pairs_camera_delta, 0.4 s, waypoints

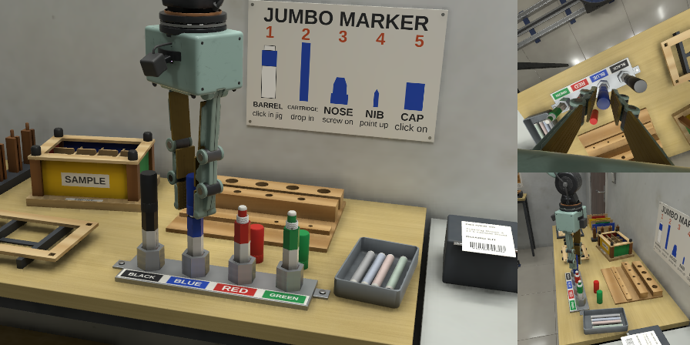R -93 34 1036, -2 94 33, -67 -26 69, 34. Camera 508, 2 -94 -33

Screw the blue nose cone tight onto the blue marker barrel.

position x=+0 y=+0 z=+0 rotation rx=+0.0 ry=+0.1 rz=+0.0 grip=-32
